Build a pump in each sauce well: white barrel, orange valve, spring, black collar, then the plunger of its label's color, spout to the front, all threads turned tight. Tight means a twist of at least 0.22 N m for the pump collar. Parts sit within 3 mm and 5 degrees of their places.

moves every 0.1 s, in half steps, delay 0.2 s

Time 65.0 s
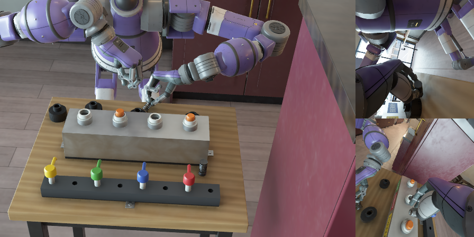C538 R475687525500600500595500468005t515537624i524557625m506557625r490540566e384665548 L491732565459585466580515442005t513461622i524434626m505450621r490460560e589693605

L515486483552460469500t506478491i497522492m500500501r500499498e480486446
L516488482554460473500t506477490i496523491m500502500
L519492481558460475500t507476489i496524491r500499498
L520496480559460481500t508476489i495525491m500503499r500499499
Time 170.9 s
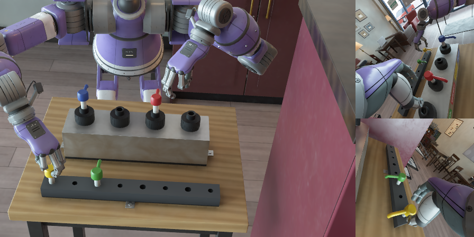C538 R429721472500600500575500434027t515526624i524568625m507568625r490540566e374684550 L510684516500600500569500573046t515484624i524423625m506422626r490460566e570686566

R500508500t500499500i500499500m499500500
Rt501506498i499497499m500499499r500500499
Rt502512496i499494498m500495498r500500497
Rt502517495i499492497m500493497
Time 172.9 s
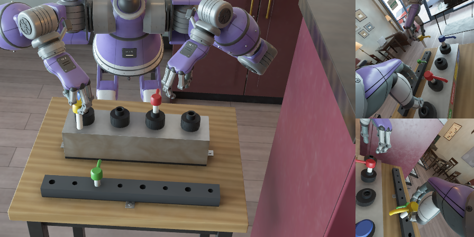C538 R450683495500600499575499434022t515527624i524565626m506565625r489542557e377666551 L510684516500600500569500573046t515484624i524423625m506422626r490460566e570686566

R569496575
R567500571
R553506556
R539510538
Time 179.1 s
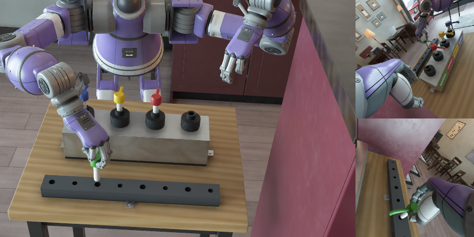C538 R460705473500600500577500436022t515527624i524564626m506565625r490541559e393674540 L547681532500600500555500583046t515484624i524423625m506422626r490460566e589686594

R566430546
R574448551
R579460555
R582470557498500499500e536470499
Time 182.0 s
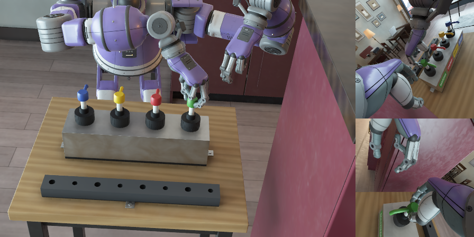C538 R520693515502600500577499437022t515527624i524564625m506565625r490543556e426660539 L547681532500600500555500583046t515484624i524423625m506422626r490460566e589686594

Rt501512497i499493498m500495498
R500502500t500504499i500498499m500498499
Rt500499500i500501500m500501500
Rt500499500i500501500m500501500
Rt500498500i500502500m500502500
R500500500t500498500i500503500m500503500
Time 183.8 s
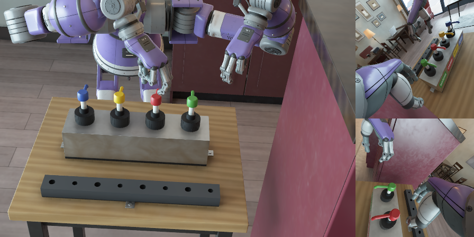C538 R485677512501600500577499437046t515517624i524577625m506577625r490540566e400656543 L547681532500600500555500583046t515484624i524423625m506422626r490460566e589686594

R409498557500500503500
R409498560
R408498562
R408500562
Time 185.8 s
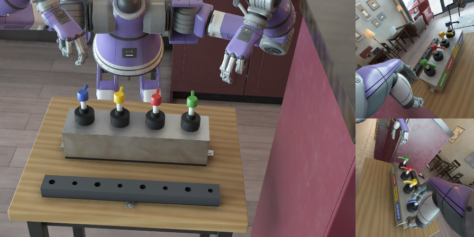C538 R435678540500600500577500437046t515517624i524577625m506577625r490540566e355668574 L547681532500600500555500583046t515484624i524423625m506422626r490460566e589686594

done
